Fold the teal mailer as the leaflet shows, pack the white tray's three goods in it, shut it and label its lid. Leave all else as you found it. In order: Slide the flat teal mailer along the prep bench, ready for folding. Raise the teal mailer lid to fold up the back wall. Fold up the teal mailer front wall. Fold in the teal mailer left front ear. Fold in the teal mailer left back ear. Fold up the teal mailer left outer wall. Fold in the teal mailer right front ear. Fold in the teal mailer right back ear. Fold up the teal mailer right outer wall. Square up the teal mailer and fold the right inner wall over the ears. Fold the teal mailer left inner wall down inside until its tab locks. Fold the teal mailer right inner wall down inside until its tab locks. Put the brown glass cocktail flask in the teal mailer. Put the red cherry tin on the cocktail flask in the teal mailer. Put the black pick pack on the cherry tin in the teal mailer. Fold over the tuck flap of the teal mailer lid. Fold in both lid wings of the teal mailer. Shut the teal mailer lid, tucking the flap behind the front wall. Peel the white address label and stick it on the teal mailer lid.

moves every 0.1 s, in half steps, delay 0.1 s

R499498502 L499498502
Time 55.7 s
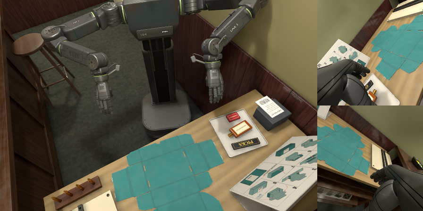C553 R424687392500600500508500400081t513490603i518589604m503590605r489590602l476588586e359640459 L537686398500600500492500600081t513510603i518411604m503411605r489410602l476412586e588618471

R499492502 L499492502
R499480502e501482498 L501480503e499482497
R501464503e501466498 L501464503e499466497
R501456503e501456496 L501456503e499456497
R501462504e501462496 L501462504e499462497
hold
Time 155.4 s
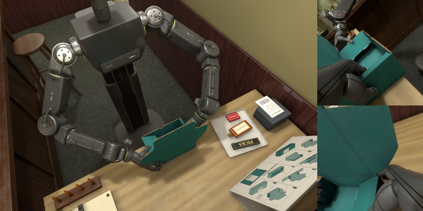C553 R471726343569546557546533418081t507497604i518592603m503601603r487608594l471598578e362685367 L511733374499600500589501545005t514466603i519449604m503449605r490448601l478448592e540676454

Lt500501500i501498500m500498500r500498500l500497500
Lt500501500i501497500m500497500r500497500l500497500
Lt500508500i500493500m500493500r500493500l500494500
Rt482505497 Lt499512501i498492501l500494500
Lm500497500r500496501l499495500
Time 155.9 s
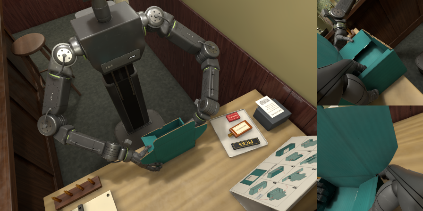C553 R471726343569546557546533418081t506496603i518592603m503601603r487608594l471598578e362685367 L511734373499600500589501546016t514472603i521444604m503443605r490443601l478443592e540676454

Rt481505497 Lt499506501i497498501
Li498502500
hold
Lt499500500
hold
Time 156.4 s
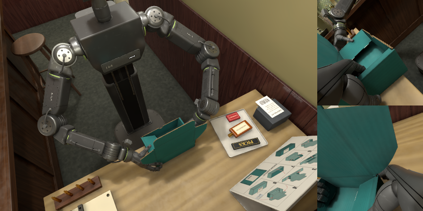C553 R471726343569546557546533418081t505494604i518592603m503601603r487608594l471598578e362685367 L511734373499600500589501546027t513480604i518440605m503441605r490441602l477440592e540676454

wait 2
L497492501
L495464502m501501500
L495434502i499502500
L492408502
L494406506m500502500
L504426522i500502500
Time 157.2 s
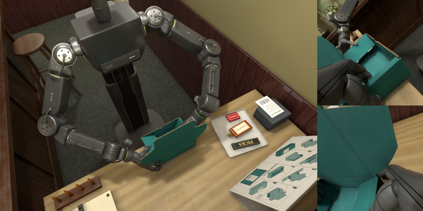C553 R471726343569546557546533418081t505494604i518592603m503601603r487608594l471598578e362685367 L510726373499600500589501546027t512480604i517441606m504441605r490441602l477440592e542674454

L513452534
L514476533i501499500m500499500
hold
hold
hold
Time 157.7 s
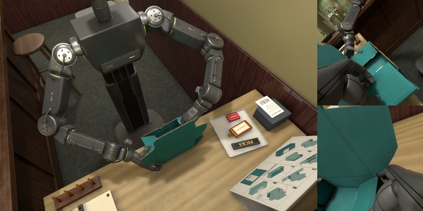C553 R471726343569546557546533418081t505494604i518592603m503601603r487608594l471598578e362685367 L512716378499600500589501546026t512480605i518442605m504442605r490441602l477439592e545670459

hold
L492502507500498500500
L487508511500494500500
L487516511
L492520507
